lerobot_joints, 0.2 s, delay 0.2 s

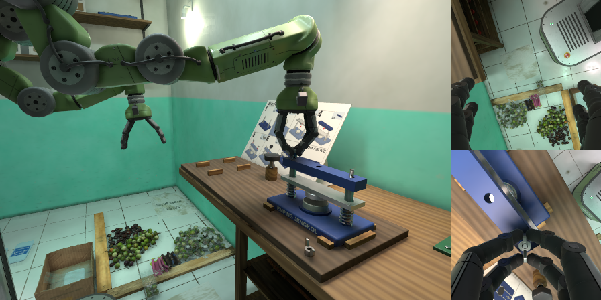R joints 36 20 65 22 130 135 -37, 511 -512 167, 0 0 -100, -65 76 0, 2, tips 19 -10 146, 18 8 146, -18 8 146, -18 -10 146. L joints -19 -44 81 76 135 139 117, 382 59 114, 3 -16 -99, -85 52 -11, 126, tips 18 74 147, 18 -74 147, -18 -74 147, -18 74 147. Torso joints 722. Base. Camera -7 -824 304, 66 71 -23, 73 -68 0
{"right_j1.pos": 36.0, "right_j2.pos": 19.6, "right_j3.pos": 64.7, "right_j4.pos": 22.0, "right_j5.pos": 129.8, "right_j6.pos": 134.6, "right_j7.pos": -36.8, "right_grip.pos": 1, "right_thumb_x.pos": 18.5, "right_thumb_y.pos": -10.1, "right_thumb_z.pos": 146.3, "right_index_x.pos": 18.4, "right_index_y.pos": 7.8, "right_index_z.pos": 146.2, "right_middle_x.pos": -18.4, "right_middle_y.pos": 7.8, "right_middle_z.pos": 146.2, "right_ring_x.pos": -18.4, "right_ring_y.pos": -10.2, "right_ring_z.pos": 146.4, "left_j1.pos": -18.6, "left_j2.pos": -43.9, "left_j3.pos": 81.0, "left_j4.pos": 76.3, "left_j5.pos": 135.1, "left_j6.pos": 138.9, "left_j7.pos": 116.8, "left_grip.pos": 100, "left_thumb_x.pos": 18.4, "left_thumb_y.pos": 74.0, "left_thumb_z.pos": 146.6, "left_index_x.pos": 18.4, "left_index_y.pos": -74.1, "left_index_z.pos": 146.5, "left_middle_x.pos": -18.4, "left_middle_y.pos": -74.1, "left_middle_z.pos": 146.5, "left_ring_x.pos": -18.4, "left_ring_y.pos": 74.1, "left_ring_z.pos": 146.5, "t1.pos": 721.7, "forward.pos": 0.0, "left.pos": 0.0, "turn_left.pos": 0.0}

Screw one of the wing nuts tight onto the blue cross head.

{"right_j1.pos": 36.0, "right_j2.pos": 19.6, "right_j3.pos": 65.0, "right_j4.pos": 21.9, "right_j5.pos": 129.6, "right_j6.pos": 134.8, "right_j7.pos": -36.9, "right_grip.pos": 23, "right_thumb_x.pos": 18.5, "right_thumb_y.pos": -28.0, "right_thumb_z.pos": 145.7, "right_index_x.pos": 18.4, "right_index_y.pos": 24.8, "right_index_z.pos": 146.5, "right_middle_x.pos": -18.4, "right_middle_y.pos": 23.8, "right_middle_z.pos": 146.5, "right_ring_x.pos": -18.4, "right_ring_y.pos": -26.9, "right_ring_z.pos": 145.9, "left_j1.pos": -18.6, "left_j2.pos": -43.9, "left_j3.pos": 81.0, "left_j4.pos": 76.3, "left_j5.pos": 135.1, "left_j6.pos": 139.0, "left_j7.pos": 116.8, "left_grip.pos": 100, "left_thumb_x.pos": 18.4, "left_thumb_y.pos": 74.0, "left_thumb_z.pos": 146.6, "left_index_x.pos": 18.4, "left_index_y.pos": -74.1, "left_index_z.pos": 146.5, "left_middle_x.pos": -18.4, "left_middle_y.pos": -74.1, "left_middle_z.pos": 146.5, "left_ring_x.pos": -18.4, "left_ring_y.pos": 74.1, "left_ring_z.pos": 146.5, "t1.pos": 721.6, "forward.pos": 0.0, "left.pos": 0.1, "turn_left.pos": 0.0}
